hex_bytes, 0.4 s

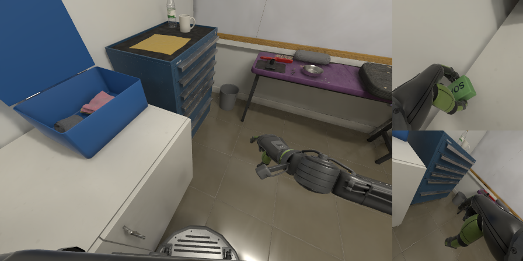R 218 457 292, -6 96 28, -12 -29 95, 54, tips 15 -1 125, 15 94 125, 7 43 74, -10 41 66, -21 39 60. L -856 455 115, -8 99 10, 62 12 -78, 47, tips 16 -17 124, 24 -79 125, 6 -79 125, -10 -43 56, -22 -42 50. Base. Head 3 49. Camera 519, 0 75 66, 100 0 0

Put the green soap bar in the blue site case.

8008008008008008006EE8008008008008008008008008008008008008008008009328276EA7FD80B81DAA8800800800800800800800800800800800800800800800800800800800800
